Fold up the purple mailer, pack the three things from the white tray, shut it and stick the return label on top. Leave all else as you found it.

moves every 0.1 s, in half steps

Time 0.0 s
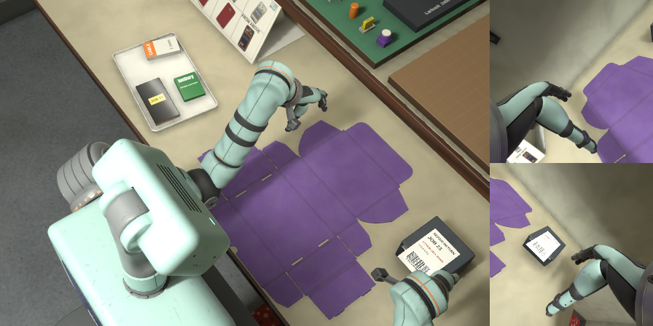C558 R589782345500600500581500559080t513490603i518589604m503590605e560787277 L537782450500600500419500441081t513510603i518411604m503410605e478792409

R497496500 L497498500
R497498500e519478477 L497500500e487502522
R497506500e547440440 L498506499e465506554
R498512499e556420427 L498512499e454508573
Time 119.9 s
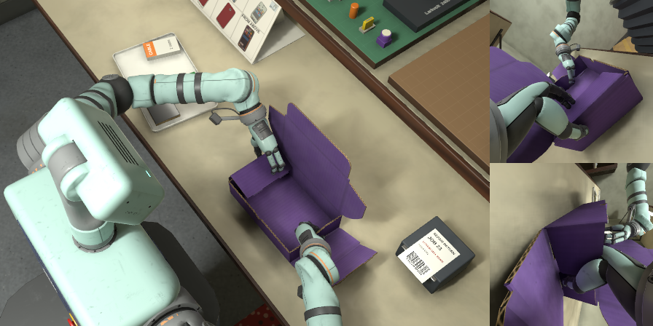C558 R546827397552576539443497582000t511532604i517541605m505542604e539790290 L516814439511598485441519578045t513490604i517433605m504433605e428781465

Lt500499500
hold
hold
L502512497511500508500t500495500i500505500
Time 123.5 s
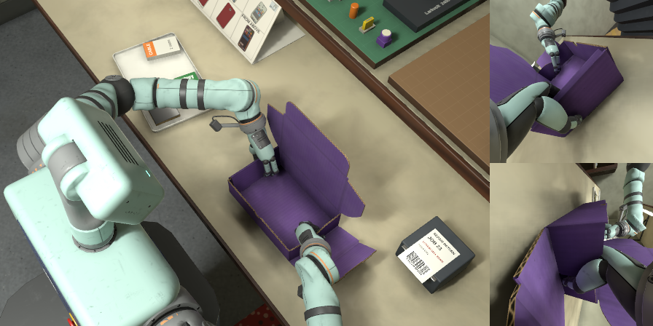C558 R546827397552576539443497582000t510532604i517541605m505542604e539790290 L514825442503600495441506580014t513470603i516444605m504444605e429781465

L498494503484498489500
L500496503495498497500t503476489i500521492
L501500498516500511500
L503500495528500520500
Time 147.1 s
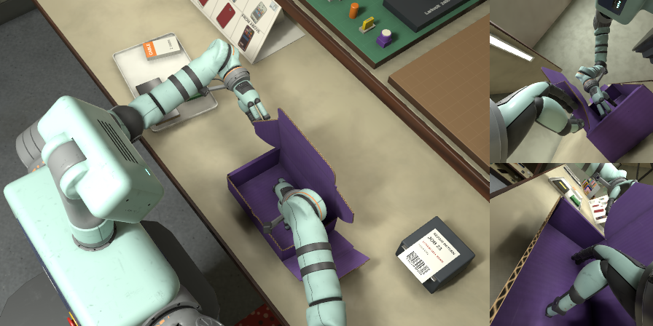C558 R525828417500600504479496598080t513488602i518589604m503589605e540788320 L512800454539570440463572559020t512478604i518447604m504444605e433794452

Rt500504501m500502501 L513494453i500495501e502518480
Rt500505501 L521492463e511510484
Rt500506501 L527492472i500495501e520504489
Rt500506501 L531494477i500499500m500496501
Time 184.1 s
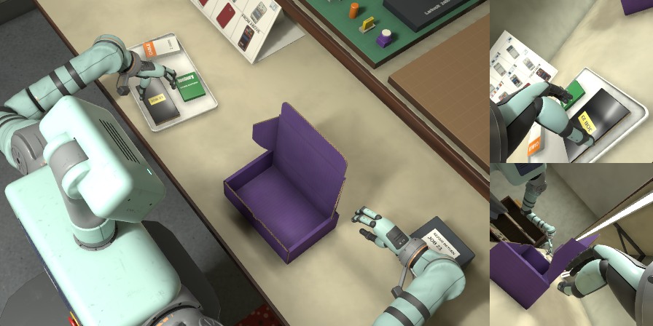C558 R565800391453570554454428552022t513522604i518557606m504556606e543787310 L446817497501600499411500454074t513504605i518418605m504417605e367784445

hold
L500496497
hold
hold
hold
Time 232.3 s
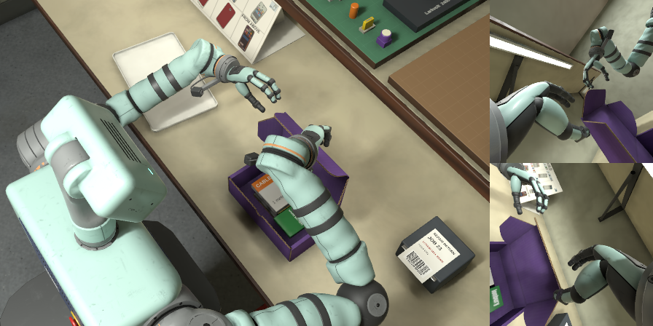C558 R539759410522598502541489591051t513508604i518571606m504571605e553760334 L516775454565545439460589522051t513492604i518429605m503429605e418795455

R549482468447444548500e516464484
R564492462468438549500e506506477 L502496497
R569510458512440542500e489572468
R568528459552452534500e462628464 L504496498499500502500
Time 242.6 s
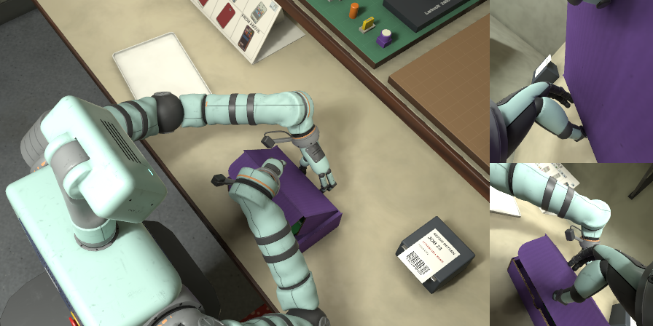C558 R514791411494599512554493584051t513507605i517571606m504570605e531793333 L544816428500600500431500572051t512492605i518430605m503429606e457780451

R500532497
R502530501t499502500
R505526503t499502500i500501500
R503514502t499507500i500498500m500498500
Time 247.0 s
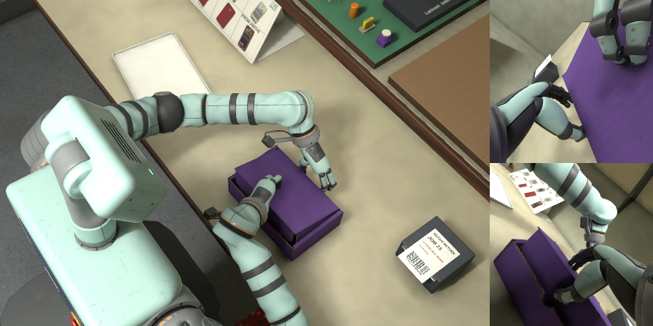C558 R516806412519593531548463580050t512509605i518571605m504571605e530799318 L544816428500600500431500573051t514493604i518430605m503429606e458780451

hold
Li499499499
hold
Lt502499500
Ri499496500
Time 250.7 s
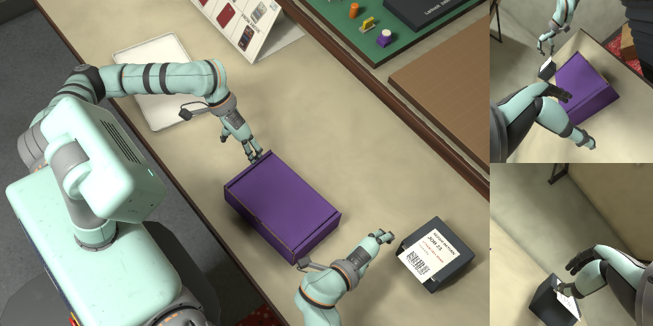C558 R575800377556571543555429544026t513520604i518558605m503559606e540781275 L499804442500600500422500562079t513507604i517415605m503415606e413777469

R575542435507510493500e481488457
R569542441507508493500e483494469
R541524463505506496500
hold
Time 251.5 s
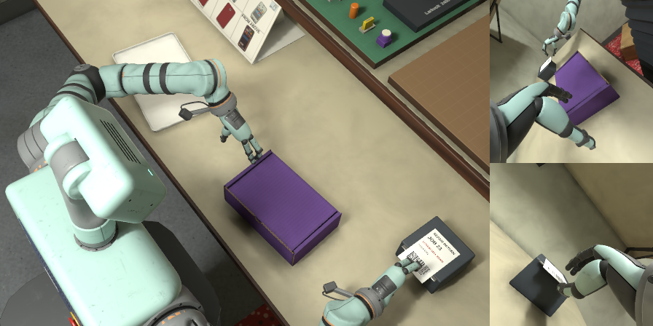C558 R588807368561567543555426538026t513520604i518558605m503559606e536779268 L499804442500600500422500562079t513507604i517415605m503415606e413777469

R519510518
R520510517
R517508514
R515508513
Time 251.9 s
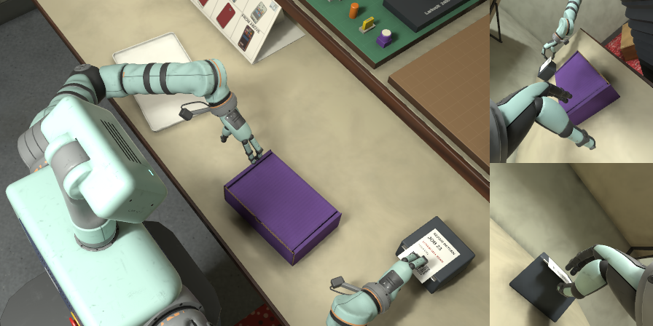C558 R592810372561567543555425538026t513520604i518558605m503559606e537782272 L500804442500600500422500562079t513507604i517415605m503415606e413777469

R513506509
R507502505
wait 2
Rt500502500i500497500m500497500
Rt500505500i500495500m500494500
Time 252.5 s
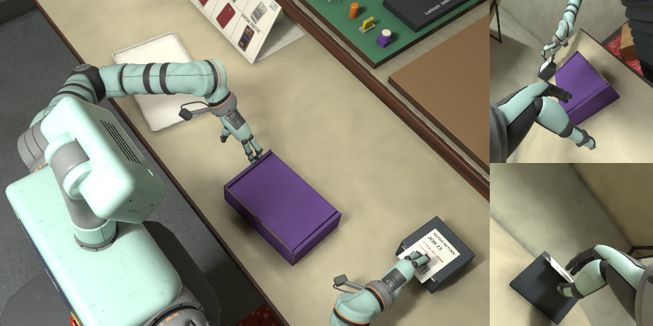C558 R594811373561567543555426538026t513520604i518558605m503559606e538782274 L499804442500600500422500562079t513507604i517415605m503415606e413777469

Ri500494500
Rt500505500i500494500m500494500
Rt500504500i500494500m500494500
Rt500504500i500494500m500494500
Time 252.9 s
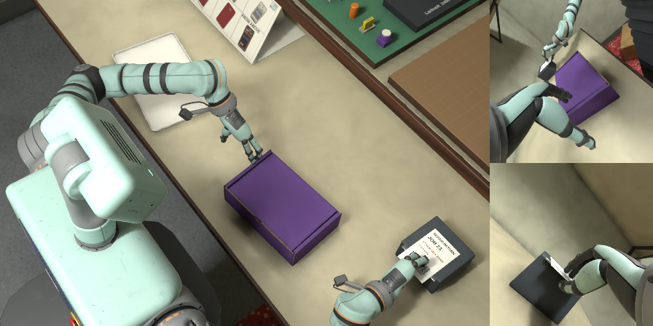C558 R594811373561567543555426538014t513525604i518552606m503552606e538782274 L499804442500600500422500562079t513507604i517415605m503415606e413777469

Rt500504500i500494500m500494500
Rt500504500i500494500m500494500
Rt500501500i500494500m500498499
Rt500507498i499495498m500496498
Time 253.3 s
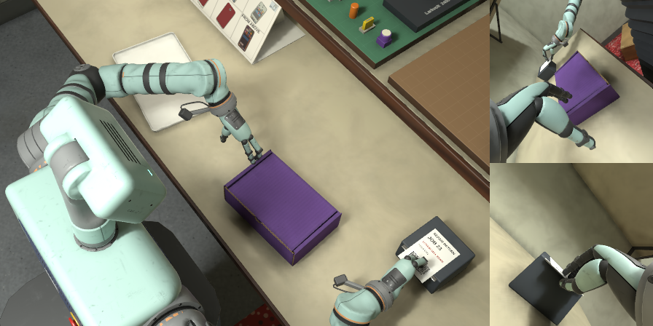C558 R594811373561567543555425538006t513528605i518546607m503547607e538782274 L499804442500600500422500562079t513507604i517415605m503415606e413777469

R500500500t501513495i499492495m500494496
Rt502518493i499489494m501493496
Rt502516494
Rt501511496m501492496
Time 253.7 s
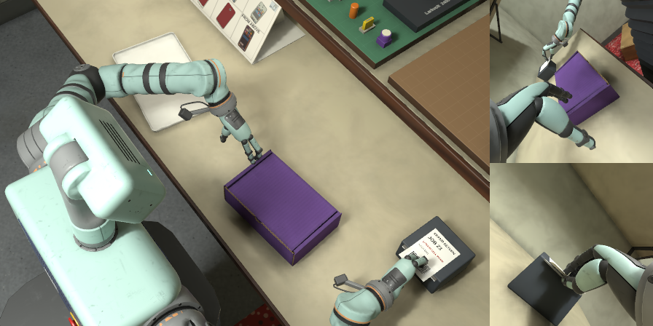C558 R594811373561566543554425538000t513534602i518546605m504547605e538782274 L499804442500600500422500562079t513507604i517415605m503415606e413777469

Rt501508497i498488494
hold
hold
Rt501509496i500489495
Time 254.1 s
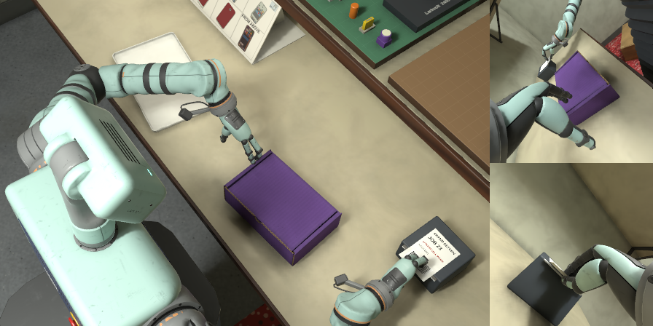C558 R594810373562566543554425538000t513534603i516544604m504547605e538782274 L499804442500600500422500562079t513507604i517415605m503415606e413777469

hold
hold
hold
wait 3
R495492497
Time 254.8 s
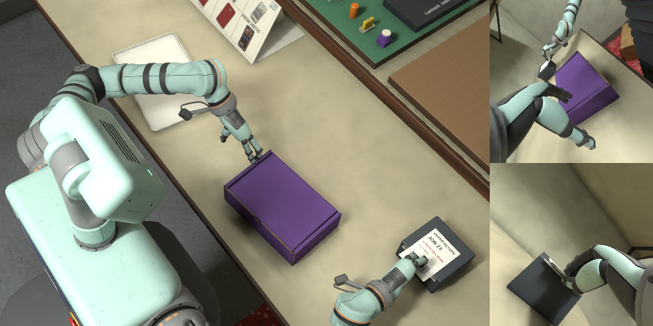C558 R594810373562566543554425538000t513533602i518544605m504546605e538782274 L499804442500600500422500562079t513507604i517415605m503415606e413777469

R492480494e507484493
R487470491
R484464488t501510497
R485462490i499492497m500497499
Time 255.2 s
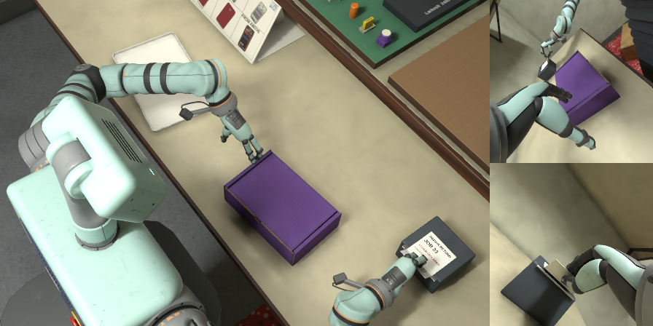C558 R592805371561567543555425538000t514534602i518542604m504543604e539779271 L500804442500600500422500562079t513507604i517415605m503415606e413777469

R487460491
R487454491t501511496
R484448489t501512496m500495498e509468484
R477436484e509460480
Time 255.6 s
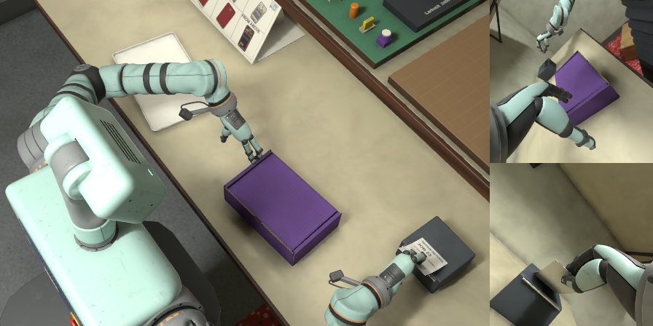C558 R589796369561567543555426538000t513534603i518542604m504543604e540774268 L500804442500600500422500562079t513507604i517415605m503415606e413777469

R473430483e508460479
R481454489t501512495i498490496
R493482495
hold
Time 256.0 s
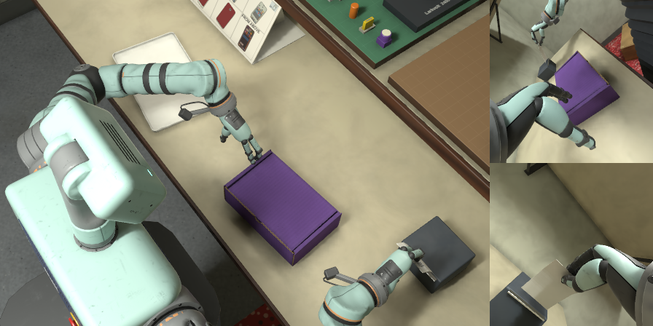C558 R585786367561567543555426538000t513534603i518542605m504543604e541768265 L499803442500600500422500562079t513507604i517415605m503415606e413777469

hold
hold
hold
R476484517500480500500
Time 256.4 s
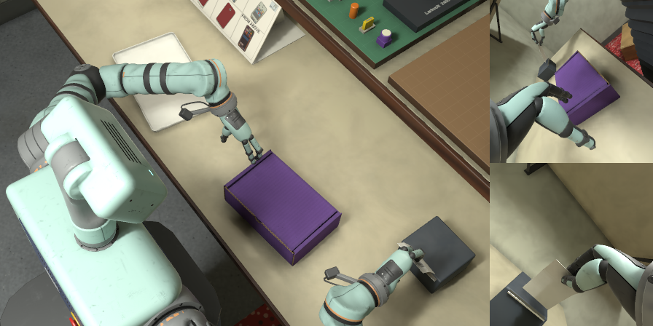C558 R586786367561567543555426538000t513534603i516542605m504542604e541768265 L500804442500600500422500562079t513507604i517415605m503415606e413777469

R455472537500460500500
R445474547500450500500
R437482551500444500500
R433492551500444500500
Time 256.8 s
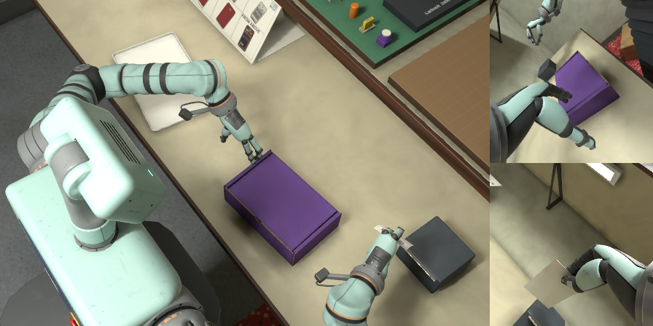C558 R574782377543567561538426555000t513534603i516542605m504542604e543761264 L499804442500600500422500562079t513507604i517415605m503415606e413777469

R433498551500446500500e515492518
R430502551500448500500e516502526
R430506551500450500500e517512534
R430506551500452500500e520514541
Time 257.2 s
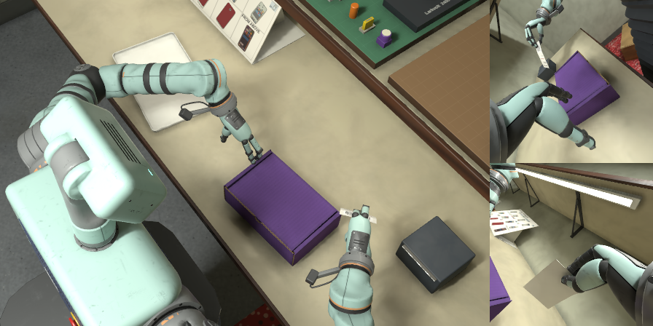C558 R558783389517567572514426565000t513534603i516542605m504542604e547761269 L499804442500600500422500562079t513507604i517415605m503415606e413777469

R429502553500452500500e522512549
R429500553502452501500
R430500554500450500500
R429502555500446500500
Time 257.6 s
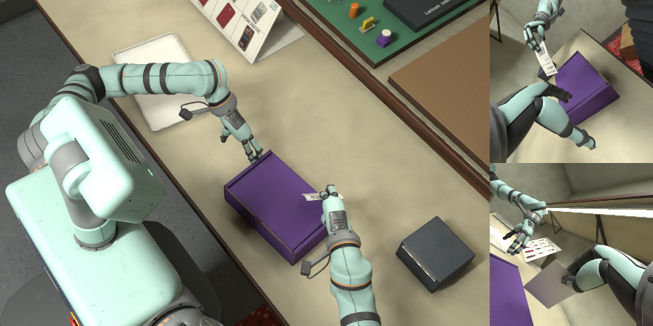C558 R542784401490567574490426566000t513534603i516542605m504542604e552764281 L499804442500600500422500562079t513507604i517415605m503415606e413777469

R432504555500444500500e521516585
R436510553500438500500e514522598
R444514549500440500500e508516603
R465508529499462502500e503506568
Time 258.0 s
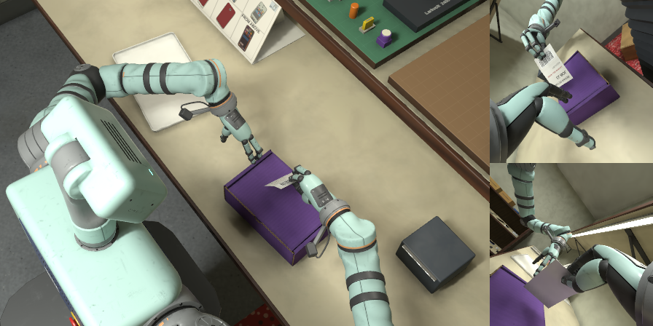C558 R528787413459567562462425555000t513534603i516542605m504542604e555768302 L500804442500600500422500562079t513507604i517415605m503415606e413777469

Re500502524
R495496497500498500500
hold
R501498496
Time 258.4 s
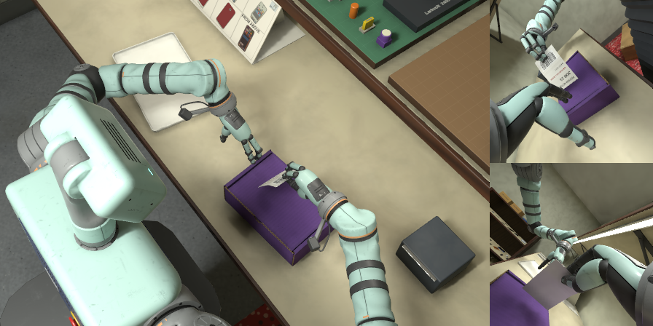C558 R526787413455567559460425553000t513534603i516542605m504542604e555768305 L499803442500600500422500562079t513507604i517415605m503415606e413777469

R501506496
R500512493
R500518493t500513495i500489495m500496498
R504522491
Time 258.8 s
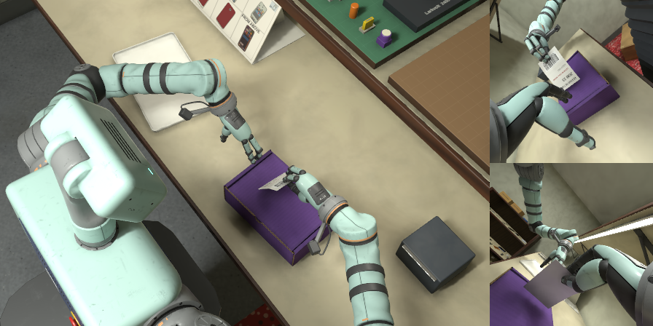C558 R526790413455567559460425553000t513534603i517542605m504542604e554769304 L499804442500600500422500562079t513507604i517415605m503415606e413777469

R510526485
R517530480
R519534477i499491496
R517534480 L505498493
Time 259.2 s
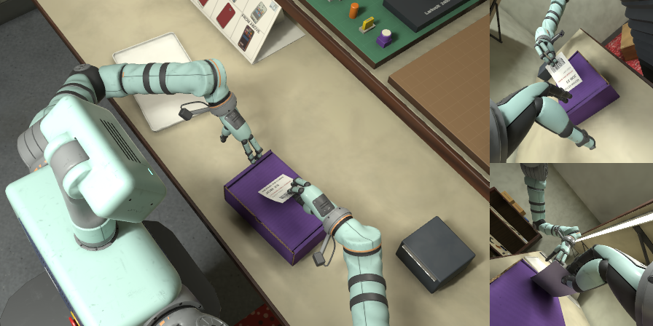C558 R529797409455567559460425553000t513534603i518541605m504543605e552773301 L499804442500600500422500562079t513507604i517415605m503415606e413777469

R513532485497498498500 L531502463500506500500
R508528489 L560506432500512500500
R506524492497500498500 L574508420500516500500
R505520493496502495500 L570510422500516500500e593522468
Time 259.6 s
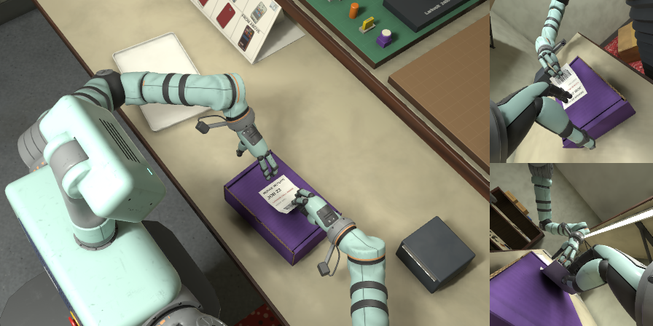C558 R532805407455568558459427554000t513534603i518542605m504543605e551775301 L511805430500600500427500568079t513507604i517415605m503415606e427780466

R501510496498500496500 L541516448
L511524481501502498500
L497524498
L494520501
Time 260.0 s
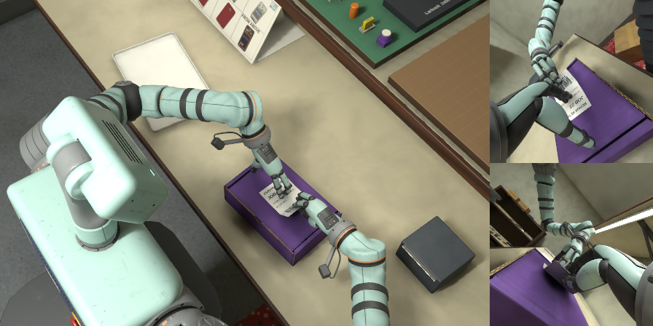C558 R533806406456570557457428555000t513534603i518542605m504543605e551775301 L516810424500600500430500571079t513507604i517415605m503415605e434784462

L497512500
hold
hold
hold
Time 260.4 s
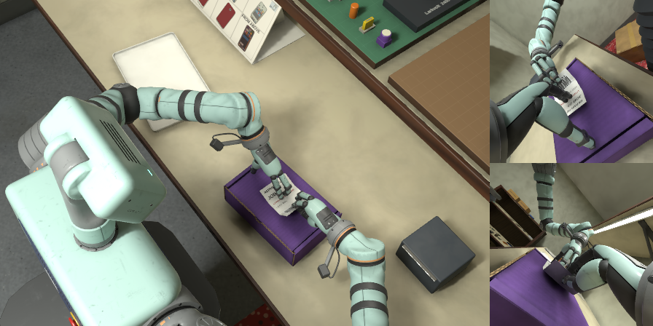C558 R532806406456570557457428555000t512534603i518542605m504543605e551775301 L516811424501600499429501571080t513507604i517415605m503414605e433785461

R498494499t501510496i499493497m500497499
R500492497t500503499i500498499m500499500
R501492496t500499500i500501500m500501500
R505492493t500499500i500501500
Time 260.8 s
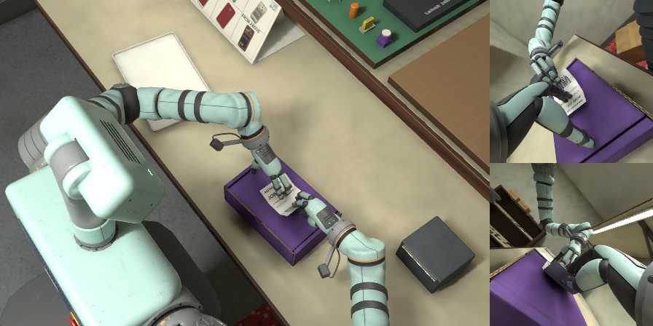C558 R532806406457570557457428555000t512533604i518542605m504543605e551775301 L516811424502600499430502571080t513507604i517415605m503414605e433785461

R509492487t500498500i500502500m500502500
R514492483t500498500i500503500m500503500
R519494477t500495500i500508500m500508500
R522494472t501487500i500514500m500512500
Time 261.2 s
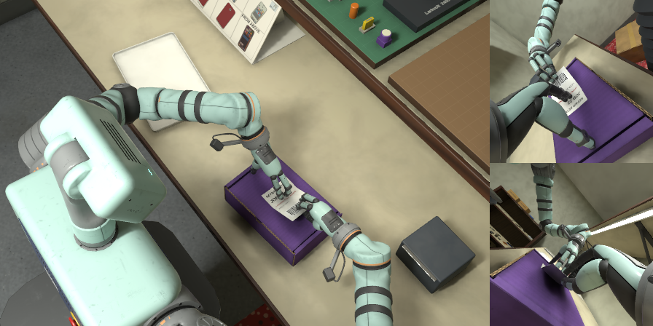C558 R535805403457570557457428555004t512529604i518545605m504546605e552773298 L516811424501600499430502571081t513506604i517415605m504410604e433785461

R530490465t501483499i500515500m500513500 Lt500501500m500506502
R534484458t501483499m500510500 Lm500507502
R544472448t500493500 Lm500508502
R553462439t500502501i500502501 Lm500509502
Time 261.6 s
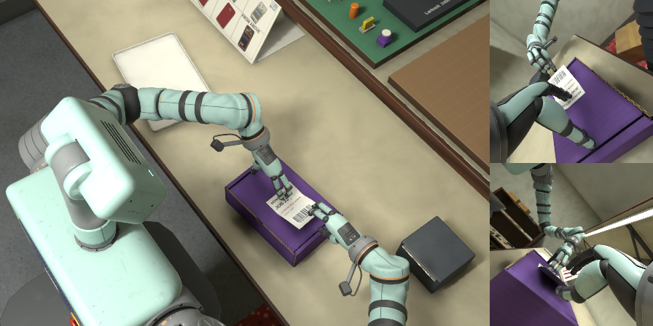C558 R543802394457570557457428555034t513513604i518560605m504559605e553769291 L516811423501600499430501571081t513507604i517415605m503410605e433785461

R559454434 Lm500510502
R561452430
R559456434 Lm500511501
R549464444 Lm500511501
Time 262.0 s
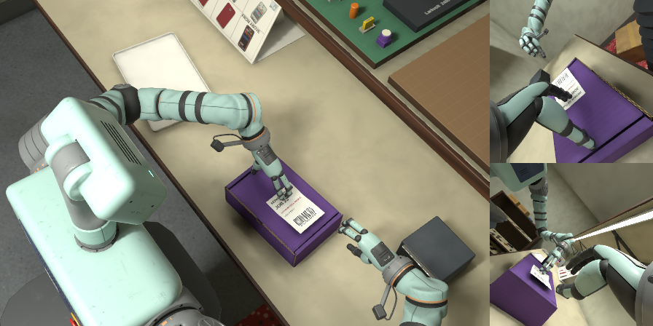C558 R557792378457570557457428555030t513517605i518561606m504560605e553760282 L517811423502600499430501571081t513507604i517415605m503411605e433785461

R527480468 Lm500512501
R506492492
Lm500511502
hold
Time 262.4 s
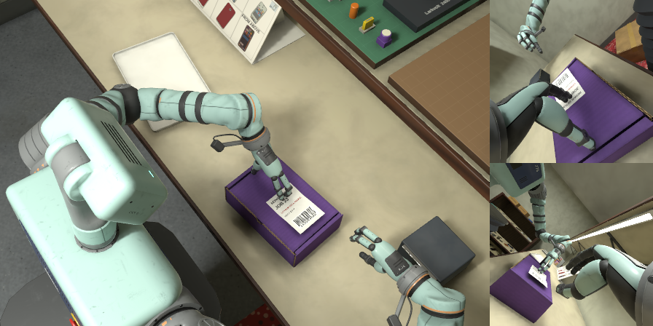C558 R561790374456569557457428555030t513518605i518561606m504560605e553758280 L517811423501600499430501571081t513507604i517415605m503414605e433785461

hold
hold
R498498503 Lm500510501
hold
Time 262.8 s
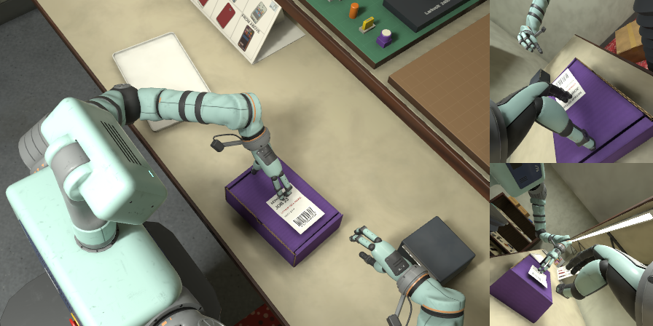C558 R561790374456569557457428555030t513518605i518561606m504560605e553758280 L517811423502600499430502571081t513507604i517415605m503414605e433785461

hold
hold
hold
hold
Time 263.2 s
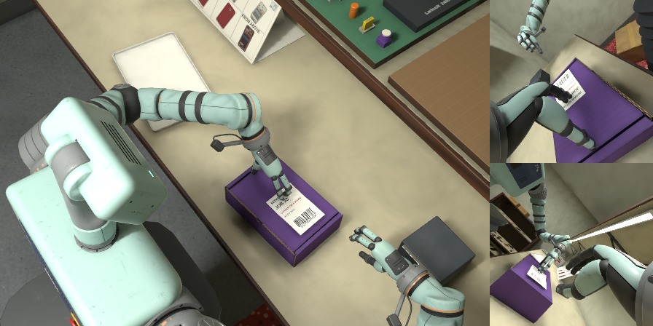C558 R561790374456569557457428555030t513518605i518561606m504560605e553758280 L517811423502600499430502571080t513507604i517415605m503415605e433785461

hold
Lm501508501
hold
L495502504
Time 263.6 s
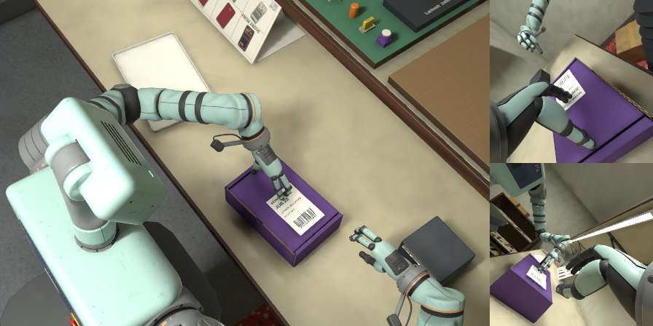C558 R561790374456569557457428555030t513518605i518561606m504560605e553758280 L517811423502600499430502571080t513507604i517415605m503416605e433785461

L495490504m500507501
L498480499m500506501
R496496502 L505476489500502503500m500498500
L515480479m500493499
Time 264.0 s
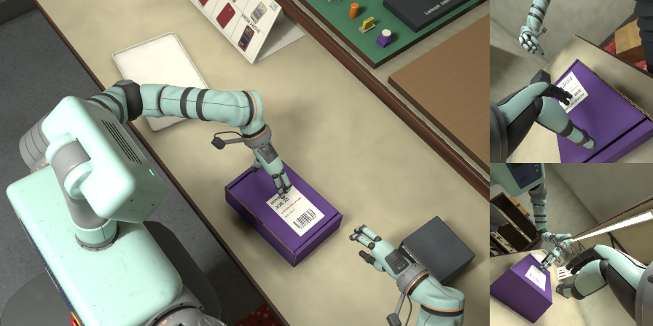C558 R561790375456570557457428555030t513518605i518561606m504560605e553758280 L517808423500600500430500571077t513507604i517415605m504422606e435782462

L521490473
L519502477m500495499
L511512484
L503518492
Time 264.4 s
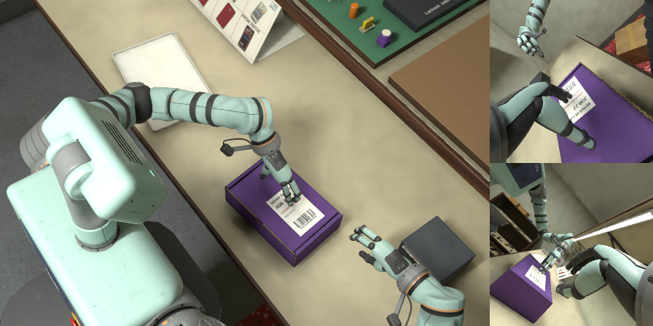C558 R561790375456569557457428555030t513518605i518561606m504560605e553758280 L521809418499600500430499571080t513507604i517415605m504415605e441783460

L497518498
L497514500
hold
L497500500
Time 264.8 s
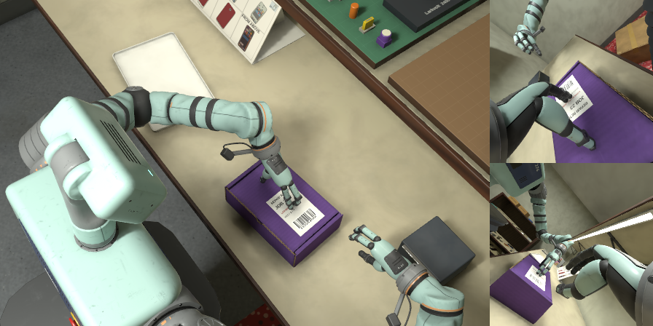C558 R561790375456570557457428555030t513518605i518561606m504560605e553758280 L522811417500600500430501572080t513507604i517415605m504415604e440784459

L499490502
L502480497m500499501
L509474487m500500501e521492495
L514480480
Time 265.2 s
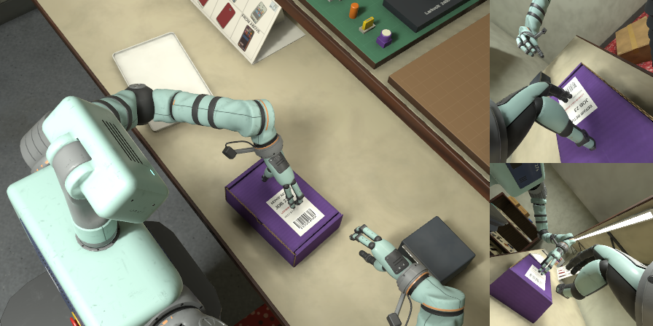C558 R561790375456569557457428555030t513518605i518561606m504560605e553758280 L523808416500600500430500572081t513507604i517415605m504414605e443783459

L516496477
L514506480
L507512490
L501514498
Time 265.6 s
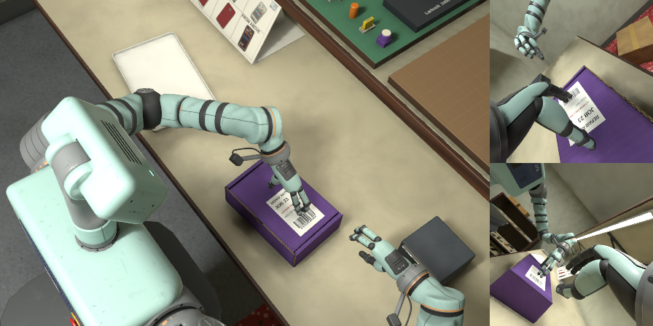C558 R561790374456569557457428555030t513518605i518561606m504560605e553758280 L526809412499600500430499572080t513507604i517415605m504414606e446783456

L497514500
L496512499
hold
L497502500
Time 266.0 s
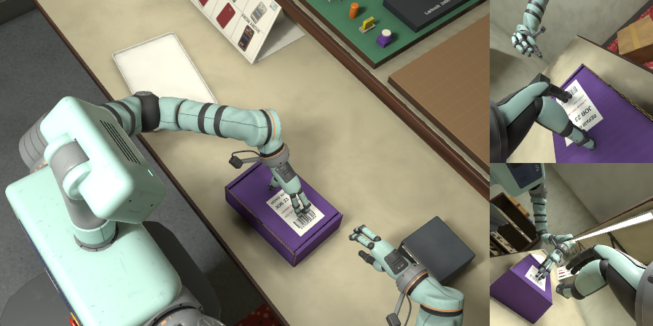C558 R561790375456570557457428555030t513518605i518561606m504560605e553758280 L526811412501600499430501571081t513507604i517415605m503414605e445785455

R500498500 L500490500m501500500
L503480495
L509476487
L514482480
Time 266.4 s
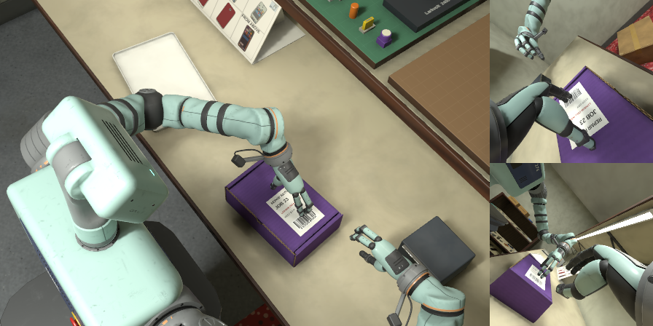C558 R561790375456569557457428555030t513518605i518561606m504560605e553758280 L528808411500600500430500571081t513507604i517415605m504414605e448783456

L515494479
L513506482
L507512490
L500514497
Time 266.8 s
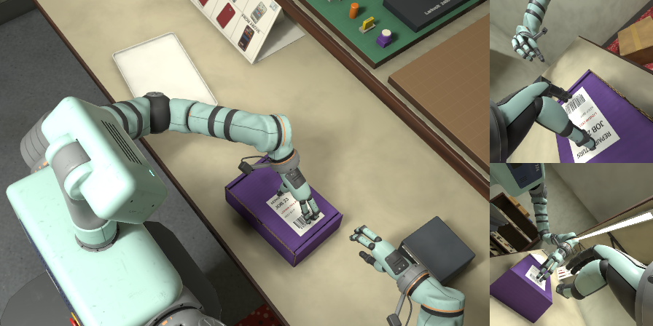C558 R561790374456569557457428555030t513518605i518561606m504560605e553758280 L531809407499600500430499572081t513507604i517415605m504414605e452783453

L497514500
L497512500
hold
L497506500
